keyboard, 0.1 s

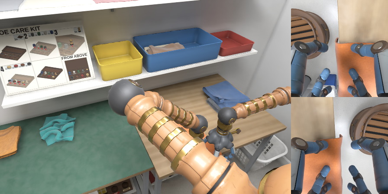R 390 897 593, 3 100 -7, -43 -5 -90, 84, tips 0 -52 179, 52 0 179, 0 52 179, -52 0 179. L 245 897 542, 3 100 -7, -90 6 43, 84, tips 0 52 179, 52 0 179, 0 -52 179, -52 0 179. Base. Camera 920, 0 64 77, 100 -1 0

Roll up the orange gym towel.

-
